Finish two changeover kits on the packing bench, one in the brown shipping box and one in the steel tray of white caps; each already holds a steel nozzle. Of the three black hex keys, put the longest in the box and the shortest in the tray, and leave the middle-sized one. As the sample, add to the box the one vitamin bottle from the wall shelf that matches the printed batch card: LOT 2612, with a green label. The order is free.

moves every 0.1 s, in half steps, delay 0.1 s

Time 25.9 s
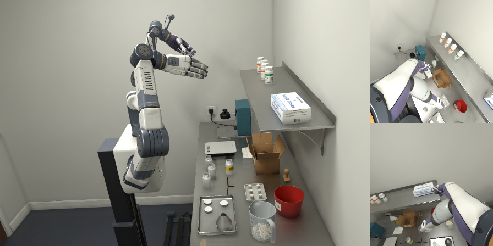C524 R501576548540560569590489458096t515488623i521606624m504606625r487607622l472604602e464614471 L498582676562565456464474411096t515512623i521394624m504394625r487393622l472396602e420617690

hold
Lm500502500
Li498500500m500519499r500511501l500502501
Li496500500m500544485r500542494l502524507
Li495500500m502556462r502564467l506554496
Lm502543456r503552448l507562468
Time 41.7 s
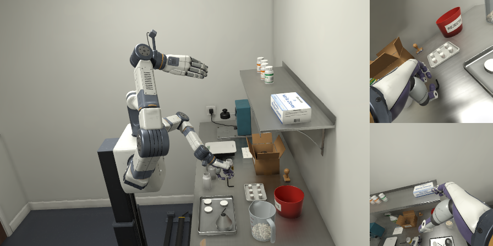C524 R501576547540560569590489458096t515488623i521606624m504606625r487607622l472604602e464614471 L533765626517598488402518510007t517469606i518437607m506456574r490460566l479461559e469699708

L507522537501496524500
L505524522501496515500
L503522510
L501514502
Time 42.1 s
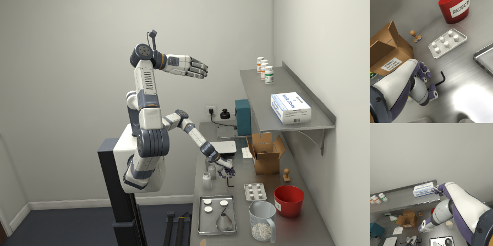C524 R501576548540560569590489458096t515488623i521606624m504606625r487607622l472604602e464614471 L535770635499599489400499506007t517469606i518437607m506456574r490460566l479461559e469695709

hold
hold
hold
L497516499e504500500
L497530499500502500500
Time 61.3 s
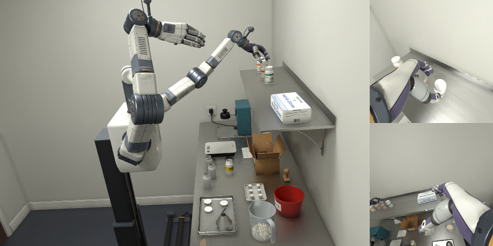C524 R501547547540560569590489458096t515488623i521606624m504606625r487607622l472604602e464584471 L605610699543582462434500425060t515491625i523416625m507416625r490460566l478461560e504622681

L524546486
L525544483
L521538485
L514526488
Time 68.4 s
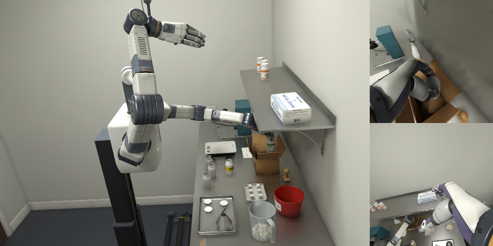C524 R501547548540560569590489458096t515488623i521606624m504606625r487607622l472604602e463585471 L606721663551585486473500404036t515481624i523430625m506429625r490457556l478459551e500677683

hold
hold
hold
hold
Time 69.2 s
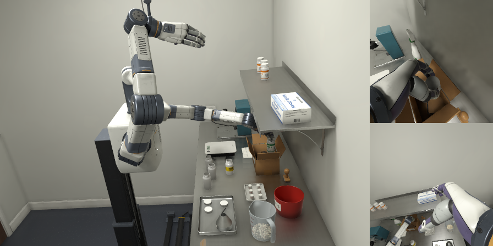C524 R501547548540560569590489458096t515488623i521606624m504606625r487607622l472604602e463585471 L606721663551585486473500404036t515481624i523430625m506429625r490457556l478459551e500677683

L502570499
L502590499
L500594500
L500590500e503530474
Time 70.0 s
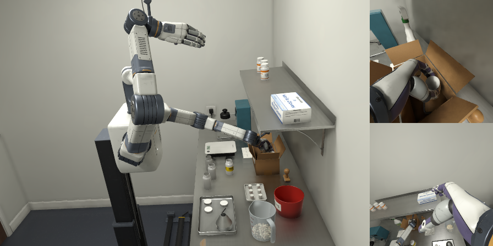C524 R501547548540560569590489458096t515488623i521606624m504606625r487607622l472604602e463585471 L607750663551585486473500404036t515481624i523430625m506429625r490457556l478459551e501687675

L500512500
hold
L500500500
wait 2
Lt500491499i500504500m500505499
Lt499500500i500501500m500501500
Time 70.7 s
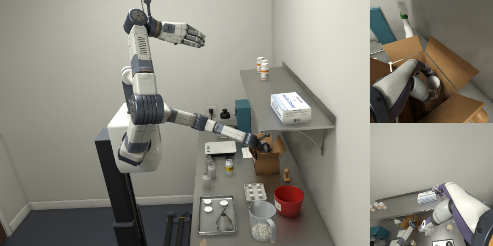C524 R501547548540560569590489458096t515488623i521606624m504606625r487607622l472604602e463585471 L606753663551585486473500404037t515481624i524430625m506429625r490457556l478459551e501689673

Lt500502500i500498500m500498500
Lt500504500i500496500m500496500
Lt500509500i500488500m500489500r500501502l500501501
Li500488500m500489500r500502506l501503503
Lt500505500i500492500m500492500r500501504l501502505
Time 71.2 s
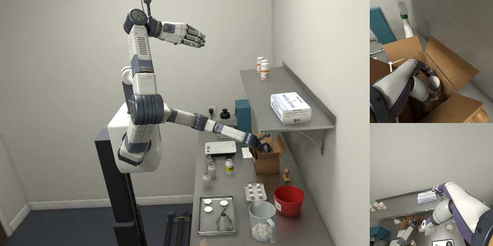C524 R501547548540560569590489458096t515488623i521606624m504606625r487607622l472604602e464585471 L606753663551585486473500404051t515487625i524422626m506421625r490458557l478459551e501689673

Lm500498500r500503504
Lr500501505
Lt500499500l500499503
L498492501l500500504
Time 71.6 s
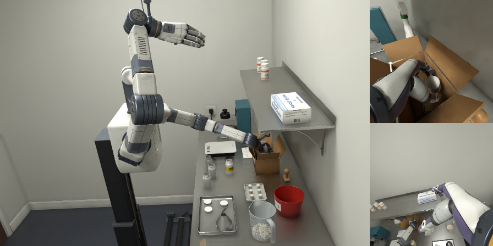C524 R501547548540560569590489458096t515488623i521606624m504606625r487607622l472604602e463585471 L606753663551585486473500404058t515490625i524417625m506417625r490461563l479461556e501689673

L494474501r500500502
L485452501502500499500r500500501
L472434503505498497500
L457426504513498495500e476474550
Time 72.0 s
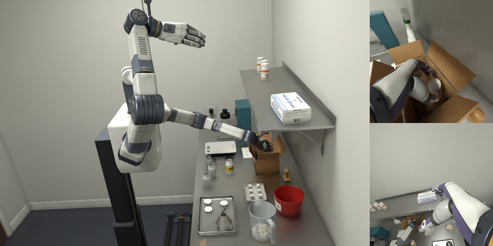C524 R501547547540560569590489458096t515488623i521606624m504606625r487607622l472604602e464585471 L604746663551585487473501404058t515490625i524417625m506417625r490460566l478461560e499687676

L440426506522498491500e469474554
L424432505530498489500e464476554
L413440506532500488500
L410444507531502491500
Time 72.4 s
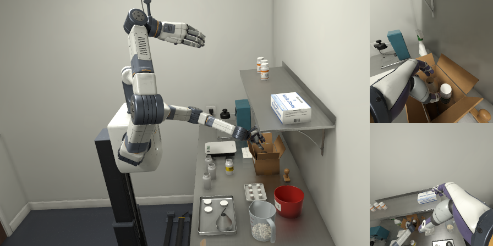C524 R501547548540560569590489458096t515488623i521606624m504606625r487607622l472604602e464585471 L591731665557582502475519405058t515490625i524417625m506417625r490460566l478461560e493682687

L409446510529504495500
L412448508525506496500
L421450508521508501500
L438460506515510504500e466468535
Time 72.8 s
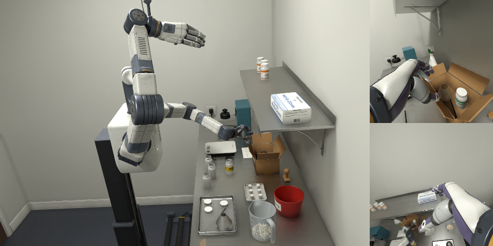C524 R501547548540560569590489458096t515488623i521606624m504606625r487607622l472604602e464585471 L575721667560578514474536411058t515490625i524417625m506417625r490460566l478461560e484678697

L454472506509508504500e473472527
L472484503e484482517
L489494501501502502500
hold
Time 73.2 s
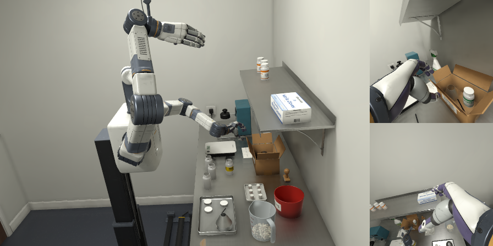C524 R500547548540560569590489458096t515488623i521606624m504606625r487607622l472604602e464585471 L565714668560578517469542415058t515490625i524417625m506417625r490460566l478461560e478673703

hold
hold
hold
hold
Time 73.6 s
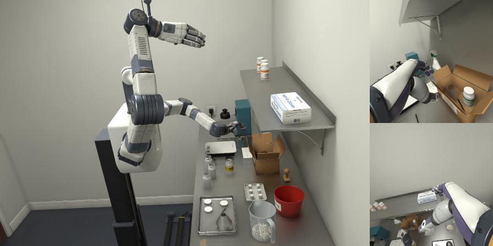C524 R501547548540560569590489458096t515488623i521606624m504606625r487607622l472604602e463585471 L565714668560579517468542415058t515490625i524417625m506417625r490460566l478461560e478673703

hold
hold
hold
hold
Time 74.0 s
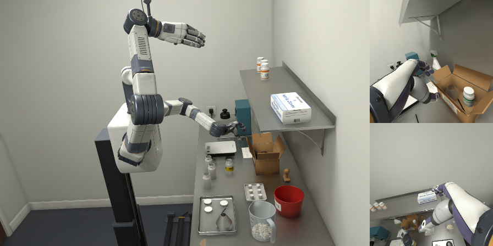C524 R501547548540560569590489458096t515488623i521606624m504606625r487607622l472604602e463585471 L565714668560579517468542415058t515490625i524417625m506417625r490460566l478461560e478673703

hold
hold
hold
hold
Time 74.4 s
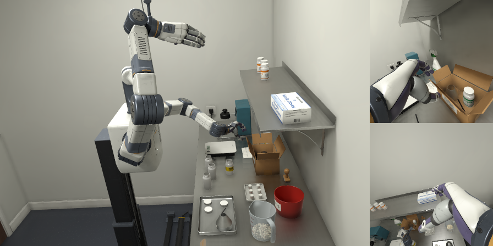C524 R501547548540560569590489458096t515488623i521606624m504606625r487607622l472604602e463585471 L565714668560579517468542415058t515490625i524417625m506417625r490460566l478461560e478673703

done
